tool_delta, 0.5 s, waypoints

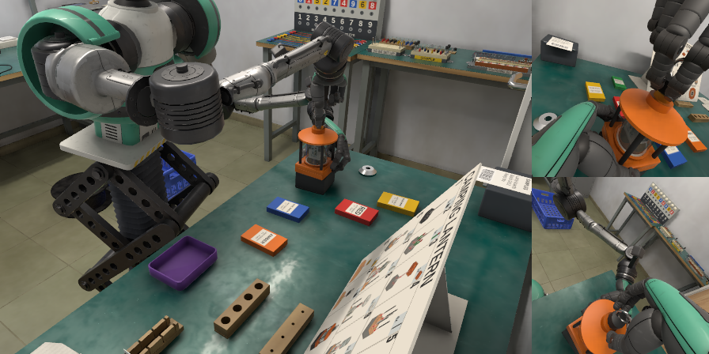R 120 378 891, 0 100 -1, 13 1 99, 31, tips 15 23 124, 24 70 125, 6 70 125, -10 40 62, -21 39 57. L 128 501 907, -48 53 -70, -82 0 57, 70, tips 15 -5 125, 23 -90 127, 6 -90 125, -10 -43 56, -22 -42 51. Base. Camera 561, 0 52 86, 100 1 0

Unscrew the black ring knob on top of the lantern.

R503502500499501608499t500500500i500501500m500500500r500500503l501500503 L500500500500500500485t502475498i499512500m500512499r500501500l501501501 B500500500
